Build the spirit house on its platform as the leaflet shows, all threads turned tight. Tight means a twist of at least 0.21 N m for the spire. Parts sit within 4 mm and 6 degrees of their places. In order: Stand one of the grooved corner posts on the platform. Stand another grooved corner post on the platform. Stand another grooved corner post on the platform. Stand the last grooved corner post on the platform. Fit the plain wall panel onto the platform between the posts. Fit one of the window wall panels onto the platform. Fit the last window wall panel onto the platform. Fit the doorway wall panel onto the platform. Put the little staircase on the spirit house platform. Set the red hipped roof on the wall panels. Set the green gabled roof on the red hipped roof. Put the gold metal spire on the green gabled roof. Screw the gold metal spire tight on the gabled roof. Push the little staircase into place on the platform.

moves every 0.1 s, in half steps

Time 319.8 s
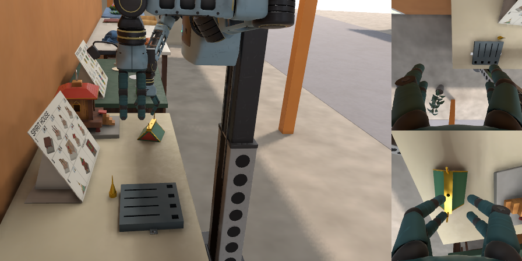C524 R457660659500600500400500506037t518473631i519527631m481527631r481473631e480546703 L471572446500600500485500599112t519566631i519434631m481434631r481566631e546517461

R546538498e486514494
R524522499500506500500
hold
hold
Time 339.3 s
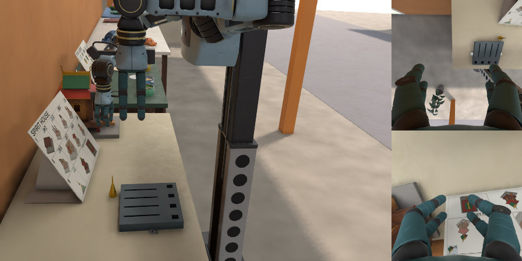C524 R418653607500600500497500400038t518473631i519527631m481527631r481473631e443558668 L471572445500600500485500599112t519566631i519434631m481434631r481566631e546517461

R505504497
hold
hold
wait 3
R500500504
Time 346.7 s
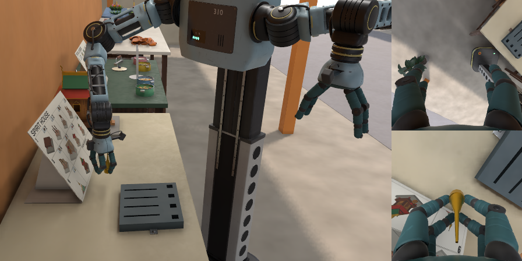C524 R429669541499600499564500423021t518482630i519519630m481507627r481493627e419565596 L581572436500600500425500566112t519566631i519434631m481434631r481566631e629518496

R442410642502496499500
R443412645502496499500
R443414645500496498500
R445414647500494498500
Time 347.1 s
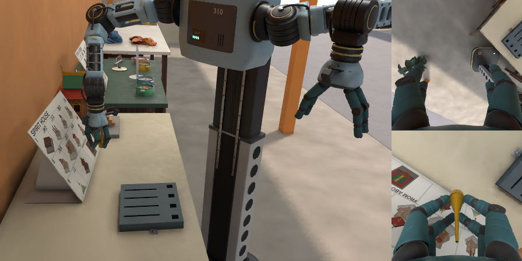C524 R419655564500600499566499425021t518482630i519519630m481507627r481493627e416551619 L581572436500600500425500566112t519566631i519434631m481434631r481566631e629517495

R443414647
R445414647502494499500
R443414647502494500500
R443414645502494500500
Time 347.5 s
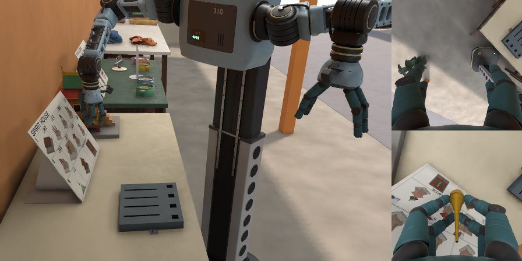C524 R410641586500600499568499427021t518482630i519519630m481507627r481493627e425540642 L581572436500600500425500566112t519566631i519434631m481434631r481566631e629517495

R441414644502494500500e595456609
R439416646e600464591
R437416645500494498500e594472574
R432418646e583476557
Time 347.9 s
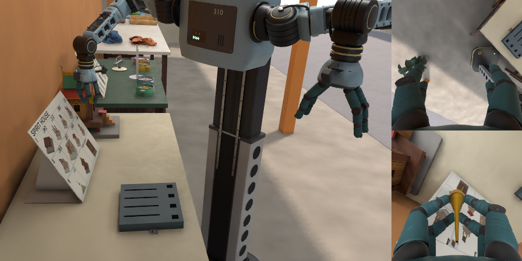C524 R401628609500600499570500429021t518482630i519519630m481507627r481493627e440534658 L581572436500600500425500566112t519566631i519434631m481434631r481566631e629518495

R429420645500494498500e570484543
R425424645
R421428642500496500500
R417434643502496500500
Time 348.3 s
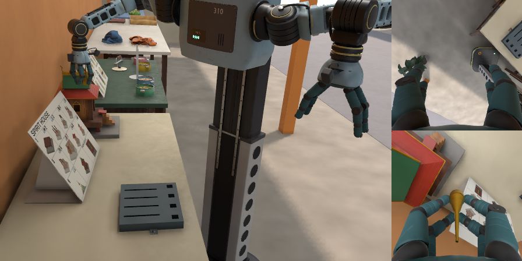C524 R389616631501600499572499431021t518482630i519519630m481507627r481493627e450531664 L581572436500600500425500566112t519566631i519434631m481434631r481566631e629517495

R410438639502496500500
R408446638502496500500
R411458625
R418470610
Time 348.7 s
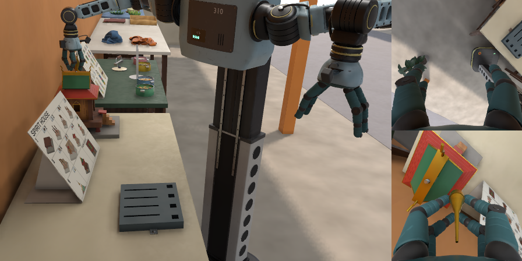C524 R374608652501600499573498432021t518482630i519519630m481507627r481493627e447532663 L581572436500600500425500566112t519566631i519434631m481434631r481566631e629517495

R435488583501498502500
R451500558
R471504534
hold
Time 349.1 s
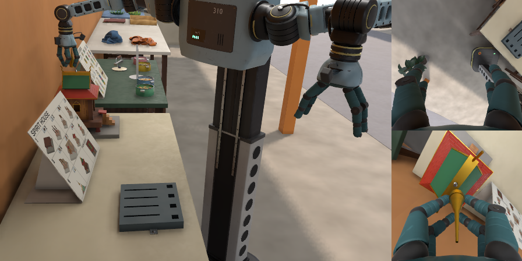C524 R366608662501600499574499433021t518482630i519519630m481507627r481493627e440534658 L580572436500600500425500566112t519566631i519434631m481434631r481566631e629517495

hold
hold
hold
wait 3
R503500497
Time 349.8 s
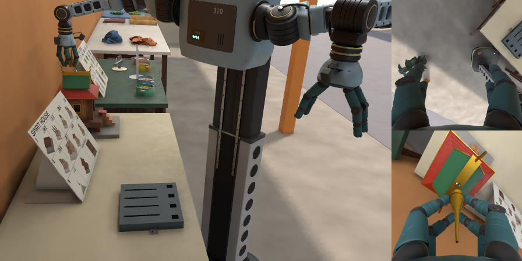C524 R366608662500600500574500433021t518482630i519519630m481507627r481493627e440534658 L581572436500600500425500566112t519566631i519434631m481434631r481566631e629517495

hold
hold
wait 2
R506498501500494500500
R508498502500486500500
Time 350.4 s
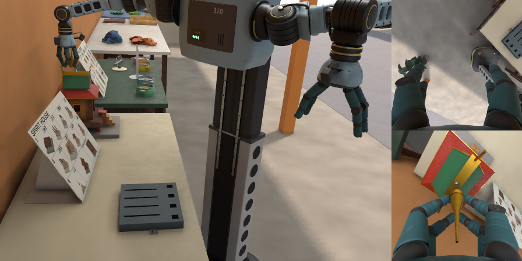C524 R366609662500600500574500433021t518482630i519519630m481507627r481493627e440534658 L581572436500600500425500566112t519566631i519434631m481434631r481566631e629517495

R513500505502474499500e508506508
R517502508502464499500
R519504509503456497500
R520506509503456497500
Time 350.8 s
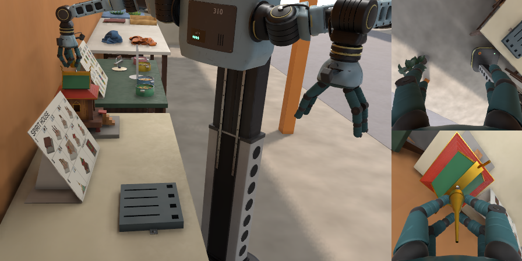C524 R368609663501600501584500446021t518482630i519519630m481507627r481493627e442534659 L581572436500600500425500566112t519566631i519434631m481434631r481566631e629517495

R517506506502460499500
R515508506502470499500
R510510502
R505512503500490500500
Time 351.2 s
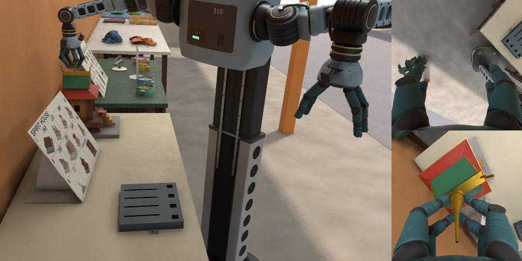C524 R370611664502600503593499463021t518482630i519519630m481507627r481493627e443534660 L581572436500600500425500566112t519566631i519434631m481434631r481566631e629517495

R502512500
R502512500
R502510500
R502510500
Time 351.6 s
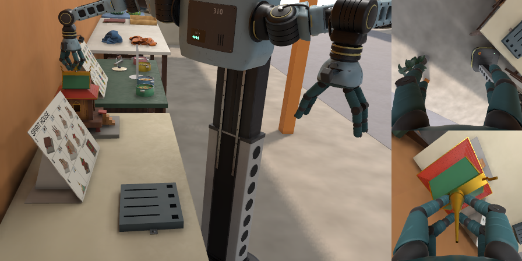C524 R371613664502600502594499465021t518482630i519519630m481507627r481493627e443534660 L581572436500600500425500566112t519566631i519434631m481434631r481566631e629517495

hold
hold
hold
hold
R502502500498500501500
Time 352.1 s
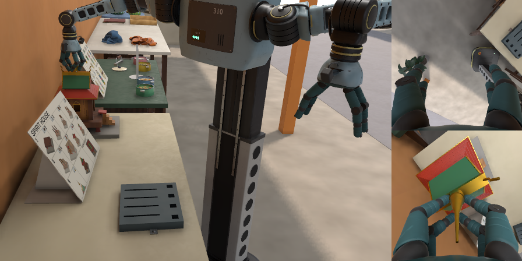C524 R371614664501600502594500465021t518482630i519519630m481507627r481493627e442535660 L581572436500600500425500566112t519566631i519434631m481434631r481566631e629517495

R502504500495504503500
R498504501495524503500
R493502503497552503500
R488502507500586502500
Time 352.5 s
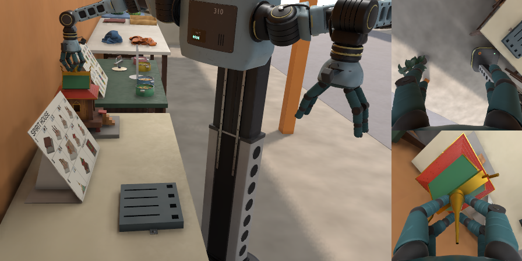C524 R370614664500600500587500451021t518482630i519519630m481507627r481493627e442535660 L581572436500600500425500566112t519566631i519434631m481434631r481566631e629517495

R485502511500614500500
R484502517500632500500
R487502522500642500500
R493502523500644500500
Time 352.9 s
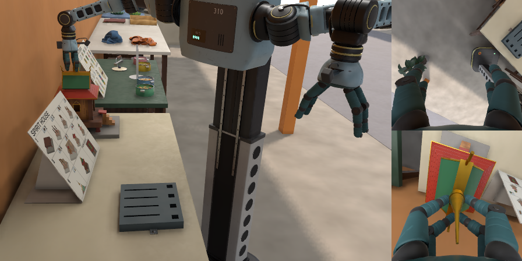C524 R368614667500600500535500406021t518482630i519519630m481507627r481493627e440535658 L581572436500600500425500566112t519566631i519434631m481434631r481566631e629517495

R496502524502646500500
R502502525502646500500
R507502524502646500500e503502505
R511502523500646500500
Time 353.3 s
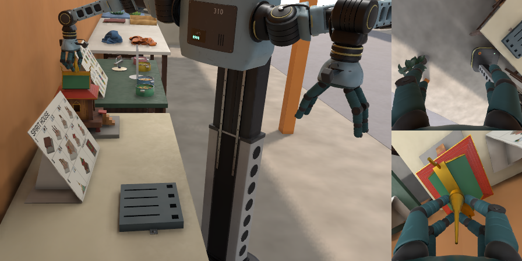C524 R368614671500600500458500409021t518482630i519519630m481507627r481493627e439534657 L581572436500600500425500566112t519566631i519434631m481434631r481566631e629517495

R516502520500644500500
R519502517500644500500
R522502513502644500500
R524502510502646500500
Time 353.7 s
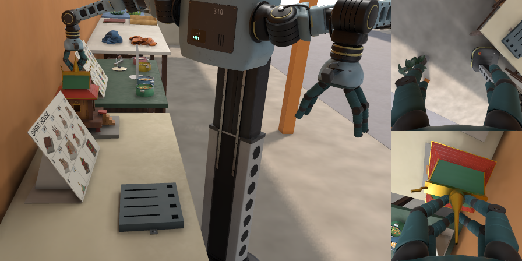C524 R371614673500600500406500465021t518482630i519519630m481507627r481493627e441534658 L581572436500600500425500566112t519566631i519434631m481434631r481566631e629518495

R526502504502646500500
R525502500500646500500
R526502494500646500500
R523502489500644500500
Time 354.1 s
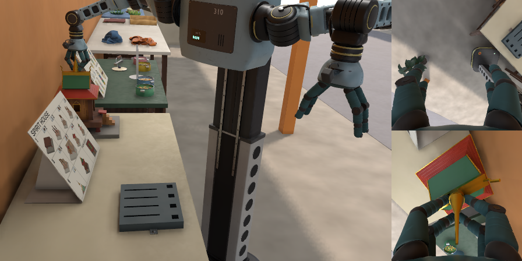C524 R375614673500600500409500542021t518482630i519519630m481507627r481493627e444531660 L581572436500600500425500566112t519566631i519434631m481434631r481566631e629518495

R522500485500644500500
R519502482500644498500e513484505
R513502478500646498500e510486502
R509502478500646498500e504492501
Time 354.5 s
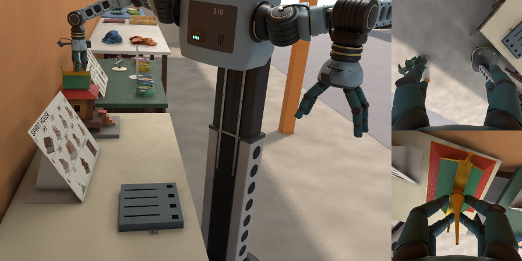C524 R377614670500600500466500594021t518482630i519519630m481507627r481493627e446528662 L581572436500600500425500566112t519566631i519434631m481434631r481566631e629518495

R506502475500644500500e499486498
R500500475500644500500e495486495
R495500476500644500500e489492493
R491502479500644500500
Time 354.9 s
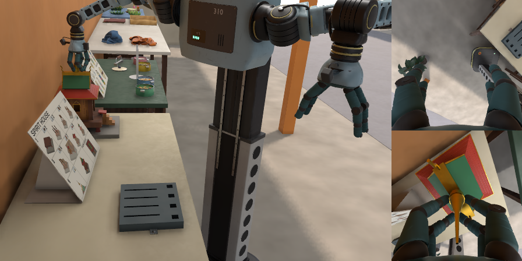C524 R377614666500600500543500591021t518482630i519519630m481507627r481493627e446526661 L581572436500600500425500566112t519566631i519434631m481434631r481566631e629518495

R486502480500642500500
R485500486500624500500
R486500490500602500500
R491500494500566500500
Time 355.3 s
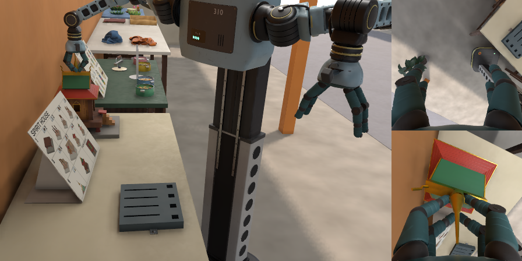C524 R375614664500600500589500545021t518482630i519519630m481507627r481493627e443526659 L581572436500600500425500566112t519566631i519434631m481434631r481566631e629518495

hold
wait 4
R502502500t500504499i500492498m500499500r500501500
Rt499500500i500501500m500499500r500499500
Rt500498500i500502500m500502500r500498500
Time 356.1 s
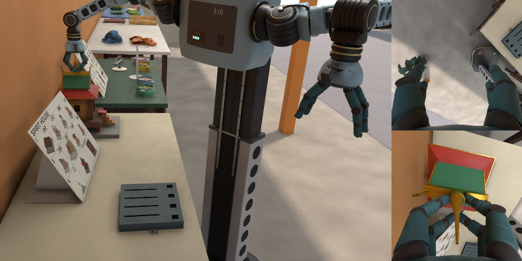C524 R374614664500600500593500536022t518481630i519520631m481507627r481492627e443525659 L581572436500600500425500566112t519566631i519434631m481434631r481566631e629518495

Rt500497500i500503500m500504500r500497500
R500500500
Rr500498500
Ri500499500m500507502r500493502
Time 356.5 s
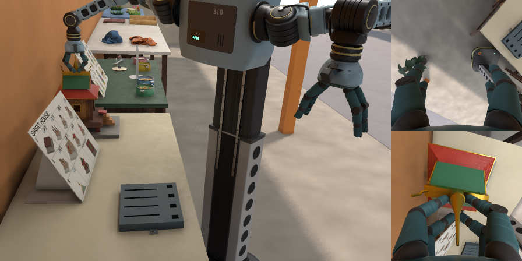C524 R374615664500600500593500536028t518478630i519522631m481510627r481490627e443526659 L581572436500600500425500566112t519566631i519434631m481434631r481566631e629518495

Ri500499500m500509503r500491503
R504498501500486500500t500496500i500503500m500513503r500487503
R507500504500462500500m500511502
R512500509500428500500r500492501
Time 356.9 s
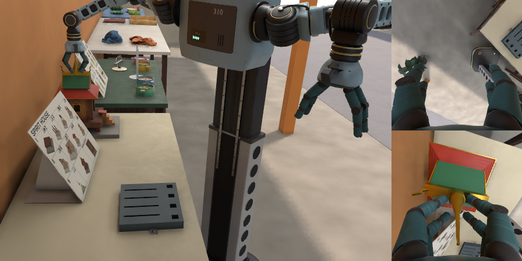C524 R374615664500600500591500542032t518476631i519524631m481521630r481479630e443525659 L581572436500600500425500566112t519566631i519434631m481434631r481566631e629518495

R515500514500394500500r500496501
R516498518500368500500m500502501
R514498520498354500500m500502501
R509498521498348500500r500499500
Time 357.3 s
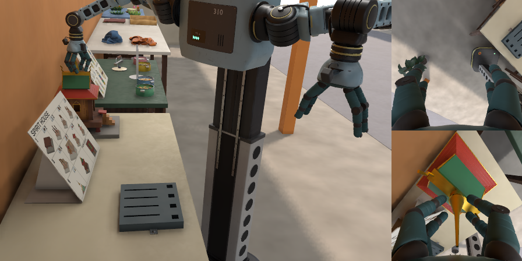C524 R376615666500600500548500588035t518474631i519525631m481525631r481475631e445526660 L581572436500600500425500566112t519566631i519434631m481434631r481566631e629518495

R505500524498348500500
R500500525500348500500
R496500524500348500500
R491498520500346500500
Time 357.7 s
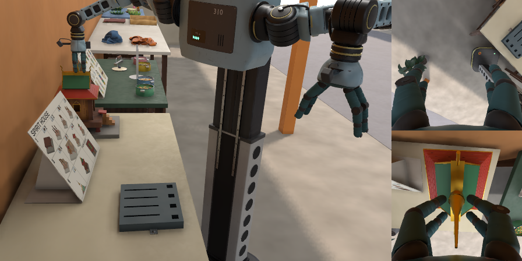C524 R377615670500600500467500594035t518474631i519525631m481526631r481474631e446528661 L581572436500600500425500566112t519566631i519434631m481434631r481566631e629518495

R487498520500346500500
R484500515500346500500
R481500512500348500500
R478500507500348502500
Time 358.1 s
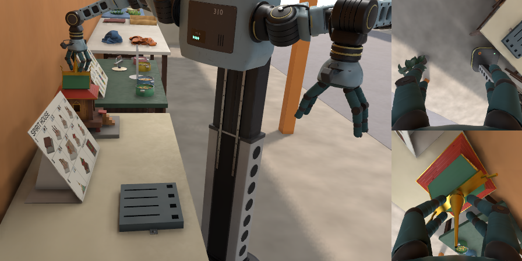C524 R374615673500600500408500539035t518474631i519525631m481526631r481474631e444530660 L581572436500600500425500566112t519566631i519434631m481434631r481566631e629518495

R477500501498348500500
R476498496498346500500
R478498491500346500500
R480498487500346502500e489516493
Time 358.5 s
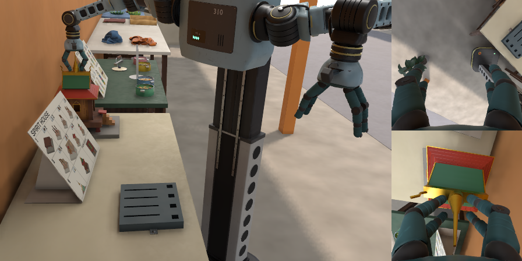C524 R370615673500600500410500457035t518474631i519525631m481526631r481474631e440533658 L581572436500600500425500566112t519566631i519434631m481434631r481566631e629518495

R485500484500346502500
R488500481500348502500
R493498478500348500500
R497498477500348500500
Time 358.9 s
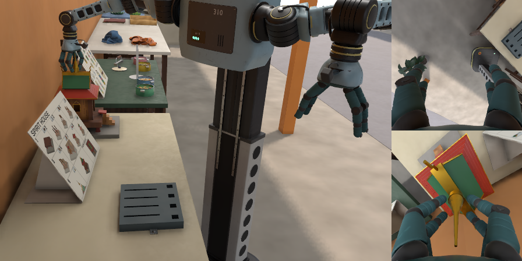C524 R368615670500600500471500404035t518474631i519525631m481526631r481474631e439535657 L581572436500600500425500566112t519566631i519434631m481434631r481566631e629518495

R502498476500346500500
R507500477500346500500
R513500478500348500500
R514498483500358500500t500501500i500497500m500496499r500503500
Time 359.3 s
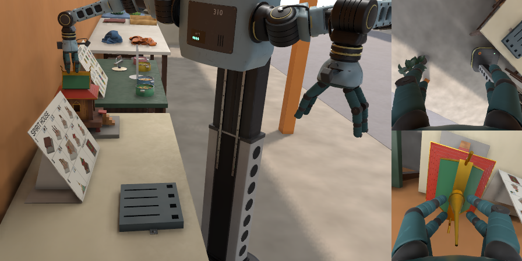C524 R369615666500600500552500415035t518474631i519525631m481526631r481474631e440535658 L581572436500600500425500566112t519566631i519434631m481434631r481566631e629518495

R516498485498378500500t500505499i500492498m500491497r500508498
R512498491498412500500t500501500i500498500m500496499r500503500
R509500496498448500500t500505499i500493498m500492498r500507498
Rt500498501i500503501m500504501r500497501
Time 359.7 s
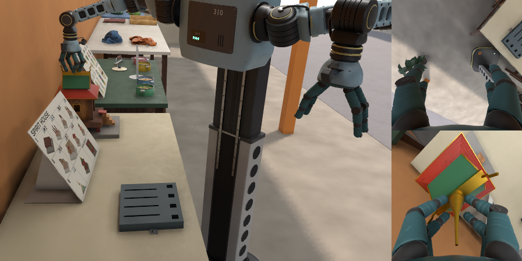C524 R370615664500600500589500455028t518477630i519521630m481520630r481479630e442534659 L581572436500600500425500566112t519566631i519434631m481434631r481566631e629518495

hold
Ri500505502m500505502
Ri500503501
Ri500501500
R502498499
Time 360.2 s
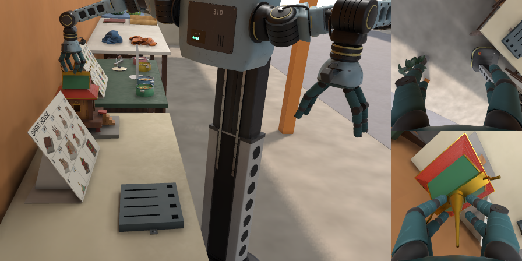C524 R371615664500600500591499458033t518476631i519524631m481524631r481476631e442534659 L581572436500600500425500566112t519566631i519434631m481434631r481566631e629518495

Rt500505500i500495500m500495500r500505500e503506505
hold
Rt500505500i500495500m500495500
Rt500505500i500495500m500495500r500505500
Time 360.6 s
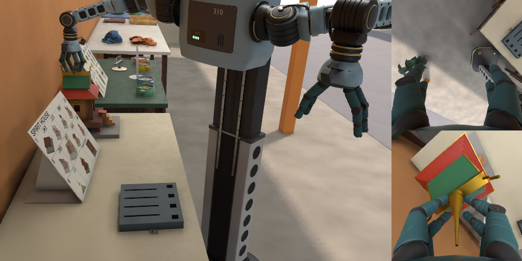C524 R371615664500600500591499458024t518480631i519520631m481519631r481480631e443535660 L581572436500600500425500566112t519566631i519434631m481434631r481566631e629518495

Rt501500500i500495500m500495500r500504500
Rt500502499i500497499m500497499r500502499
Rt500506498i500491497m500493497r500506498
Rt500510497i500487495m500489496r500511496
R500500500500504500500t500511496i500485494m500489495r500512495
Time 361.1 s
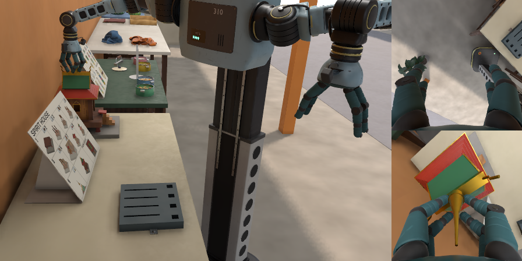C524 R371615664500600500591500458022t518481631i519519631m481512629r481487629e443535660 L581572436500600500425500566112t519566631i519434631m481434631r481566631e629518495

R498498501500524500500t500511496i500484494m500491496
R493498503502550500500m500495498r500505498
R490498508502586500500
R487498511502614500500
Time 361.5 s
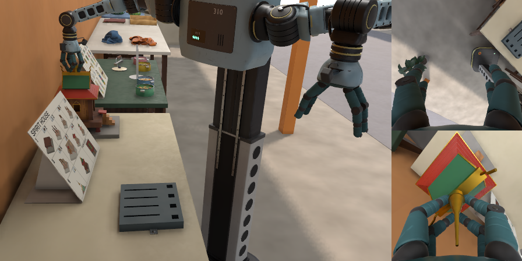C524 R370615665500600500580500440021t518481631i519519631m481506627r481493627e442535659 L581572436500600500425500566112t519566631i519434631m481434631r481566631e629518495

R488498518500632500500
R491498520500640500500
R495498521502642500500
R499498522502642500500
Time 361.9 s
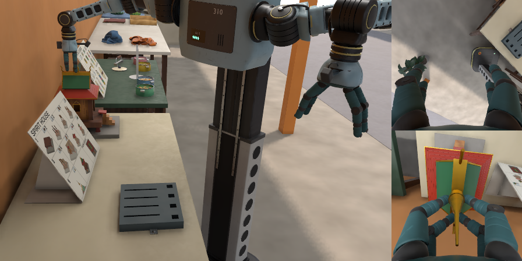C524 R368615668500600499519499402021t518481631i519519631m481506627r481493627e439535657 L581572436500600500425500566112t519566631i519434631m481434631r481566631e629518495

R505498524502642500500
R509498523502642500500
R513498522502644500500e508498508
R516498518500644500500e512500509
